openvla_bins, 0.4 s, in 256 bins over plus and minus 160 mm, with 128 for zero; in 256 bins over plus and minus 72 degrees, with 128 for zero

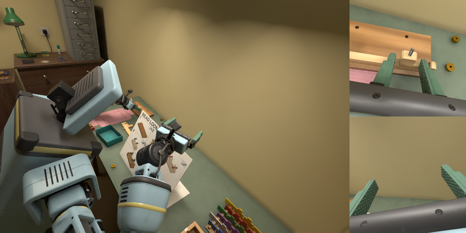R 44 42 652, 53 -35 77, 83 41 -39, 110. L -285 -63 1305, 52 33 79, 62 49 -61, 40. Base. Camera 770, 11 -83 -55

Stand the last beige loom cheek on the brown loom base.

128 128 128 128 128 128 255 121 114 106 126 128 130 94 128 128 128
